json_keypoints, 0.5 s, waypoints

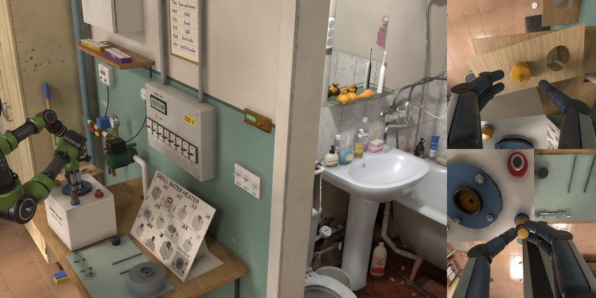R 485 6 268, 0 -1 -100, -14 -99 1, 11, tips 0 -14 145, 12 13 147, -12 14 147. L 649 322 227, 0 0 -100, 92 -40 0, 56, tips 0 37 145, 12 -36 147, -12 -36 146. Base. Camera -408 -1610 1207, 68 62 -40, 67 -74 1
{"right": {"points": [484.9, 7.4, 388.1, 487.5, 21.6, 268.0, 483.0, -8.7, 268.2], "thumb": [0.0, -14.0, 144.6], "index": [11.5, 13.0, 147.1], "middle": [-11.5, 14.5, 147.4]}, "left": {"points": [649.7, 321.8, 346.7, 684.2, 306.5, 226.6, 614.6, 336.7, 226.7], "thumb": [0.0, 37.0, 145.2], "index": [11.5, -36.2, 146.8], "middle": [-11.5, -35.9, 146.5]}, "base": [0.0, 0.0, 0.000]}

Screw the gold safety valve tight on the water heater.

{"right": {"points": [484.7, 6.4, 389.3, 488.5, 15.9, 269.3, 481.1, -2.7, 269.3], "thumb": [0.0, 10.7, 131.0], "index": [11.5, -9.1, 135.4], "middle": [-11.5, -10.1, 135.4]}, "left": {"points": [649.5, 322.0, 346.7, 684.2, 306.6, 226.7, 614.3, 337.0, 226.8], "thumb": [0.0, 37.2, 145.2], "index": [11.5, -36.2, 146.0], "middle": [-11.5, -35.7, 146.5]}, "base": [0.2, 0.1, 0.000]}
